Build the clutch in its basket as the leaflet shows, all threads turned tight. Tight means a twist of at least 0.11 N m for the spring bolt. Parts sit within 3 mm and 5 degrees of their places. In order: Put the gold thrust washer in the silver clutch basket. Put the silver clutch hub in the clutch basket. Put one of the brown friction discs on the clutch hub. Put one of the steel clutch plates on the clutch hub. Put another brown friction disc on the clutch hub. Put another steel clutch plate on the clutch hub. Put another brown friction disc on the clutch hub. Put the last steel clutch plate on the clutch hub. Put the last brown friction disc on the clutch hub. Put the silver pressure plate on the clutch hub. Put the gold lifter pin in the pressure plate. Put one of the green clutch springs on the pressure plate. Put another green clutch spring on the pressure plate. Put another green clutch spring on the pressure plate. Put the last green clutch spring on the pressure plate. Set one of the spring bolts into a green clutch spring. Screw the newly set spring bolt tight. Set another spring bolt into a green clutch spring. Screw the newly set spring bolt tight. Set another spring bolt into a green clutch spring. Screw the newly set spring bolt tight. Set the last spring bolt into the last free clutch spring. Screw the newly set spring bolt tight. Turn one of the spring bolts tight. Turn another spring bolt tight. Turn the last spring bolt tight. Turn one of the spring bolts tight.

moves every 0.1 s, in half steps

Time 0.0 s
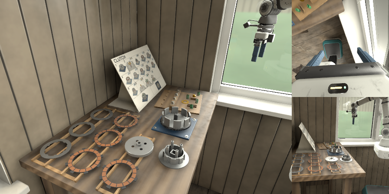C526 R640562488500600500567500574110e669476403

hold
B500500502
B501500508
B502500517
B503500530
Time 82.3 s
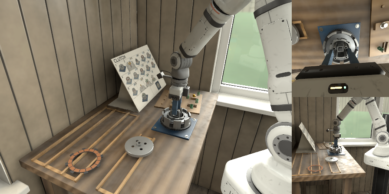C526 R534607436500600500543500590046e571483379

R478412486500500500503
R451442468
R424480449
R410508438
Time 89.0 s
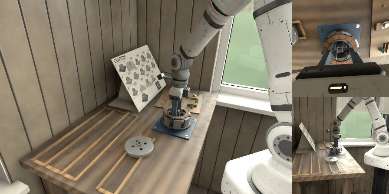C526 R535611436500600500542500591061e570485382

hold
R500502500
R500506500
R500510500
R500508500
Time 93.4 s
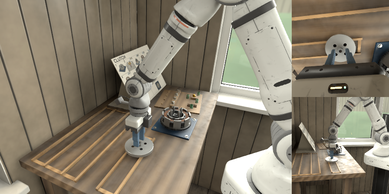C526 R494620394500600500543500590033e547489367

R500512500
hold
hold
R500500500500500500467
hold
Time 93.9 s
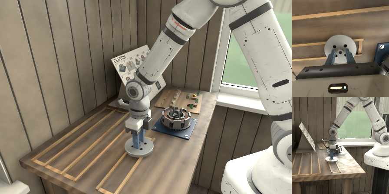C526 R494622394500600500543500590033e546490368

hold
hold
hold
hold
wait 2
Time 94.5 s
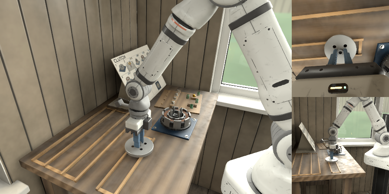C526 R494622394500600500543500590021e546490368

R504472503
R510446510
R532432533
R555438555
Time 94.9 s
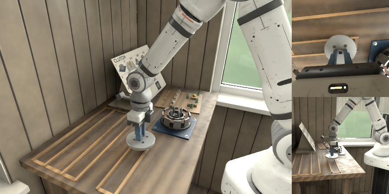C526 R497614397500600500543500590021e553486366

R568448570
R573456575
R577460578500500498500
R577460578
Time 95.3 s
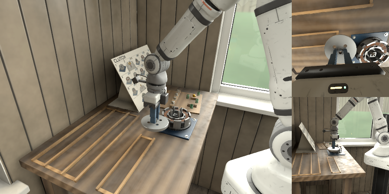C526 R511604412500600500543500590021e564482368

R577460578
R577462578
R577464580
R573474575
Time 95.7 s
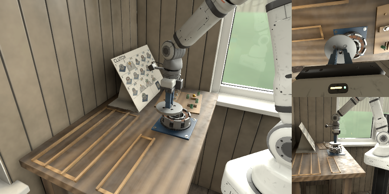C526 R526596428500600500543501590021e573480370

R555508555
R531538532
R512540514
R503520507
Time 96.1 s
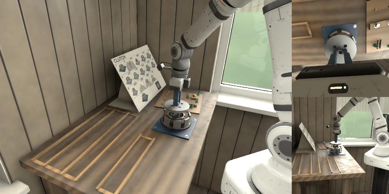C526 R534601436500600500543500590021e573481376

hold
R500500500
hold
hold
hold
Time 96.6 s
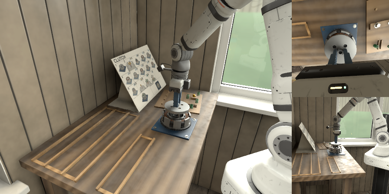C526 R534601436500600500543500590021e573482376

R500508498500498500500
R500518498
R500528498
R498534500
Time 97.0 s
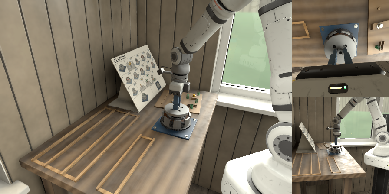C526 R534606436500600500543500590021e572483378

R500534500
R500530500
R500518500
hold
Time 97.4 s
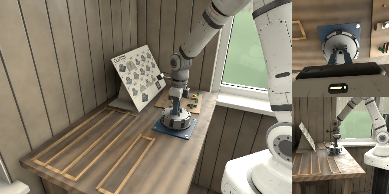C526 R534611436500600500543500590021e570485382

hold
R500500500
R500500500500500500510
R500500500500500500508
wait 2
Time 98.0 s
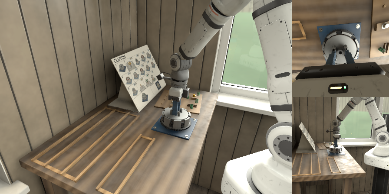C526 R534611436500600500542500591029e570485382

hold
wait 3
R500474500
R503448505
R514432525
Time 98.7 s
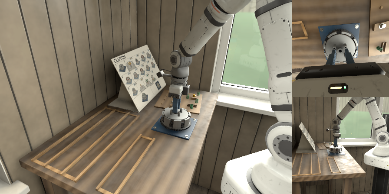C526 R534606436500600500542500591029e572483379

R528438548
R541466575
R550496591
R555514598
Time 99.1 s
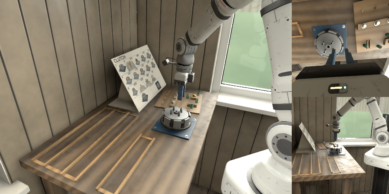C526 R542599450500600500542500591029e575484383

R554516600
R555514598
R554514600
R554516600
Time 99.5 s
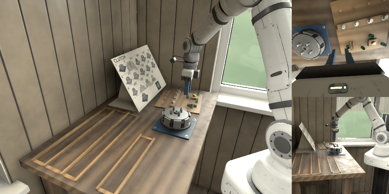C526 R553602470500600499542501591029e577491396

R555516598
R555514598
R554514600
R553522596
